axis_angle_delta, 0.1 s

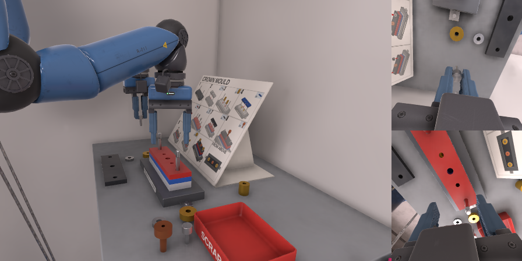R 438 -8 993, 0 0 -100, 96 -29 0, 66. L 421 263 998, 1 0 -100, -100 0 -1, 16. Base. Camera 269 -539 1159, 39 88 -26, 92 -40 3

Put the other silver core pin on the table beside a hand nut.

right position: 0.6 3.6 0.0; rotation: 0.00 0.00 1.00 13.0
left position: -0.2 1.7 -3.7; rotation: 0.04 1.00 0.01 0.7; gripper: 0.7
base: 0.0 0.0 0.0
